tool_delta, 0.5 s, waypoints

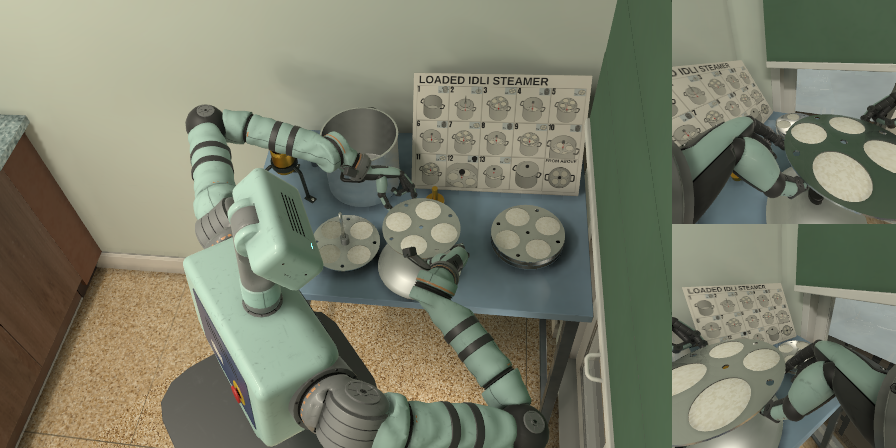R 82 1234 871, -30 71 64, 90 -2 43, 29, tips 13 11 105, 13 68 105, 5 37 63. L 8 1235 1018, 34 71 -61, -88 2 -47, 28, tips 13 -11 104, 13 -68 106, 6 -37 62. Base. Camera 1412, -9 78 62, 99 12 0

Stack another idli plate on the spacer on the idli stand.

R500500499500500500499t500500500i500499500m500500500 L501500500500500500499t501499500i500500500m500500500 B494505518
